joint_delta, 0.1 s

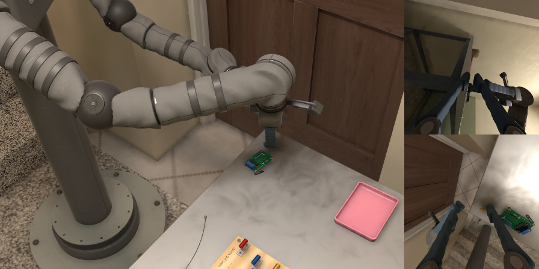R joints 59 24 -42 55 -144 109 -16, 676 -204 35, 2 41 -91, -3 -91 -41, 76. L joints 24 -10 -20 56 -82 32 -26, 682 -140 4, 66 -75 0, 0 0 100, 10. Camera 696 -1066 917, -15 67 -72, 99 14 -7

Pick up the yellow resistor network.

R470517515550526450625500 L531483506441536503451501
